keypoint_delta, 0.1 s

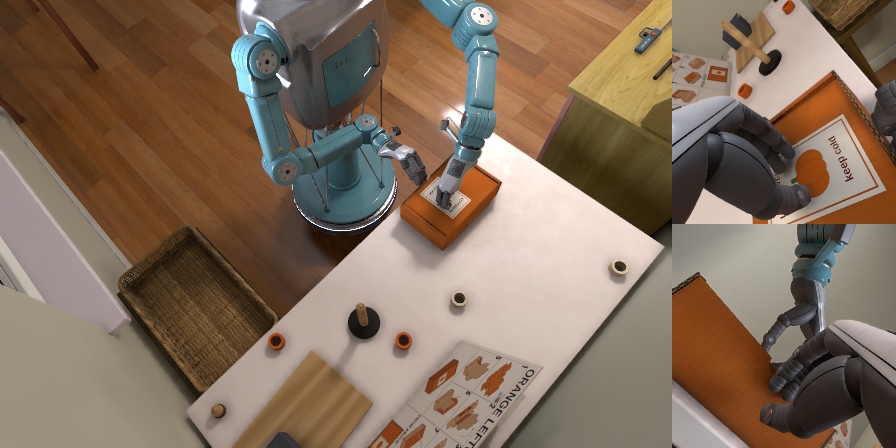R 113 1168 681, 45 56 -69, 41 -82 -40, 14, tips 15 32 125, 21 60 125, 4 61 125. L 183 1128 604, 7 100 -4, 53 0 85, 28, tips 15 -27 124, 21 -73 127, 4 -66 125. Base. Camera 2021, -10 90 43, 99 11 0

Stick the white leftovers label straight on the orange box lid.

R500500499499505503502497499t500500500i500501500m500500500 L489507511499499501501501510t500499501i502505499m500499500 B500500500
